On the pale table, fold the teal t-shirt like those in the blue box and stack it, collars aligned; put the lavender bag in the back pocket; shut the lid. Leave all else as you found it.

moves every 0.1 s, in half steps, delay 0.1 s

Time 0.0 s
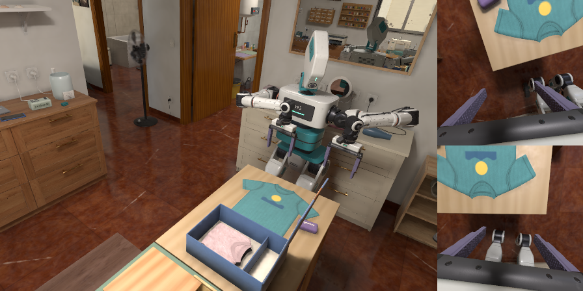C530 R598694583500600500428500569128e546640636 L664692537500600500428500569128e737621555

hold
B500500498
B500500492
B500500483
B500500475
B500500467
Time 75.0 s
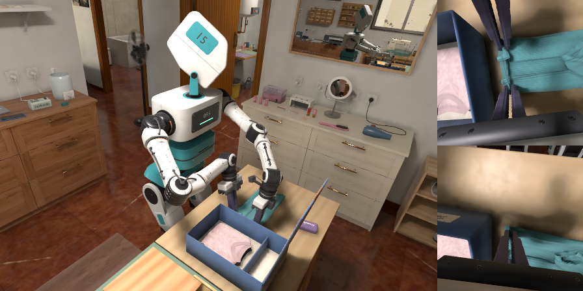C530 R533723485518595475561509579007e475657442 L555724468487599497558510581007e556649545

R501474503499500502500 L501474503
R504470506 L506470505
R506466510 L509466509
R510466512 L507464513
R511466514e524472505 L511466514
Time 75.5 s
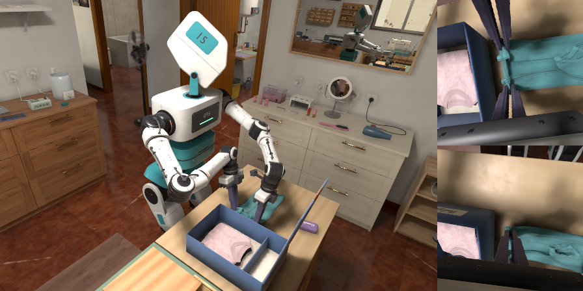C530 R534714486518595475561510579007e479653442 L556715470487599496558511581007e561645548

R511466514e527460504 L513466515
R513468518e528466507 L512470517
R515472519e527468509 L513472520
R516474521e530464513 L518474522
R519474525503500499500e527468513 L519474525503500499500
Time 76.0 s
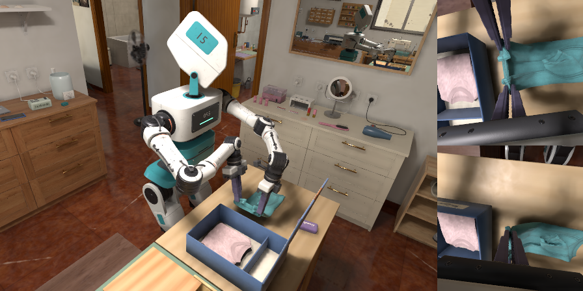C530 R537706491517595475561510579007e485645444 L559707474487599496558511581007e566642552

R521476530e529478519 L521476530
R524476532503498499500e529478521 L522476531503500499500
R525480535502498496500e529468521 L525480535503500499500
R526484533502500496500e527474522 L525484535503500499500e523486525
R523488534503500499500 L525490535503500499500
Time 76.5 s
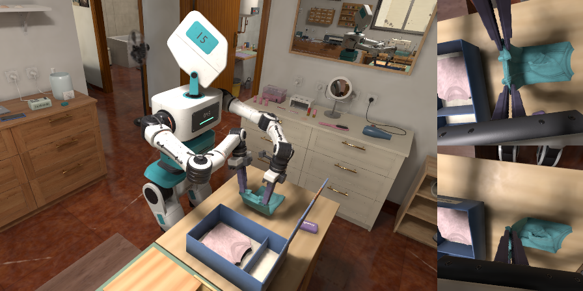C530 R544699500519595476560507579007e495635451 L566699483488599498558508581007e573639560

R525492535503498499500 L523492534503500499500
R525494535504498497500 L525496535504500497500
R525494535 L527496536
R527496536 L527496536503500499500
R527498536501500498500 L527498536503500499500
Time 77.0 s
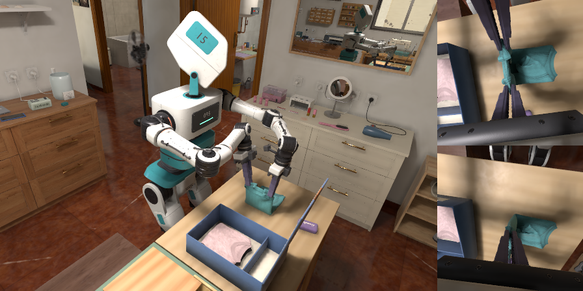C530 R551697510520596479560505580007e502635459 L573697493490600500558506581007e578638569

R525498535504498497500 L525498535503502499500
R525500535 L525500535503502499500
R525504535 L523504534503500499500
R525508535501500498500 L526508533
R524512532 L524512532
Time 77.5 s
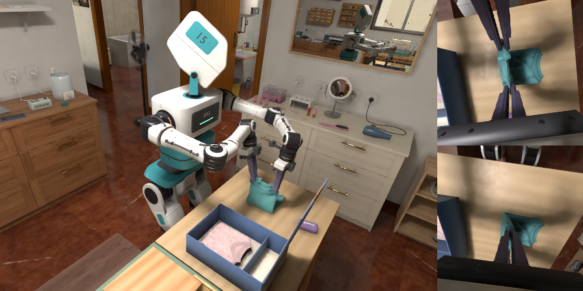C530 R558697520521596480559503580007e508635468 L580698503491600502559503581007e582639577

R522514531501500498500 L522516531501500498500
R521516530 L521518530
R520518528 L520518528
R519518525503498499500 L519518525
R518518522 L518518522503500499500
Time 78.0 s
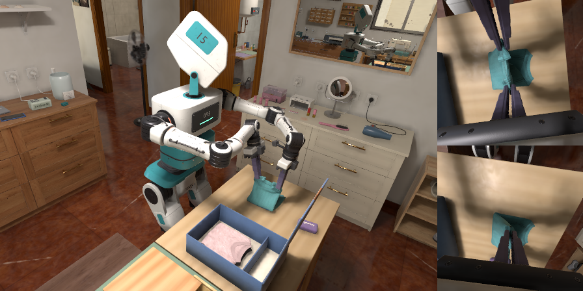C530 R564702528522596481559502580007e512638476 L587702511492600503559503581007e584641585

R515520519501500498500 L515520519e504498515
R513522520501500498500 L513522518e504500515
R512522517 L513522518
R513520515501500498500 L511522514
R511522514 L509522513501500498500
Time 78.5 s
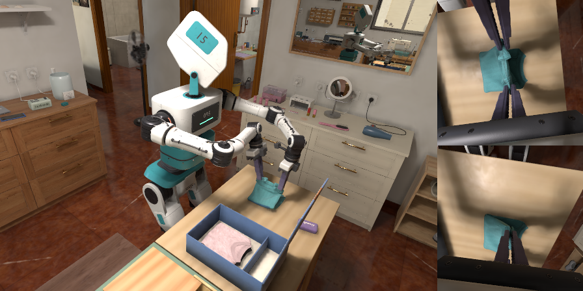C530 R567707533523596482559501581007e513640481 L590708516492600504559502581007e585642588

R507522513 L507522513
R506520510501498498500 L508520511
R507518508e498522508 L507520508
R505518507 L505518507
R504516506 L505516507501500498500
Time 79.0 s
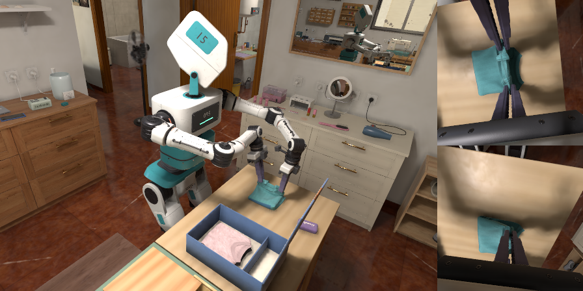C530 R570713536524596482559500581007e514644484 L592713519493600504559501581007e585645591

R503510504
hold
hold
hold
R499500497 L500502496
R499502493 L499502493499500502500
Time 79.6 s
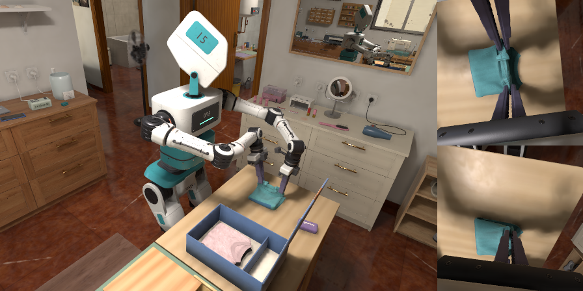C530 R570715537524595482559500581007e514646486 L593715520493600505559500581007e585645591

R498504490499502502500 L498504490
R499504488498502504500 L499504488497498501500
R499504488 L499506488496498503500
R497504487497500501500 L497506487496500503500
R497506487496500503500 L497504487
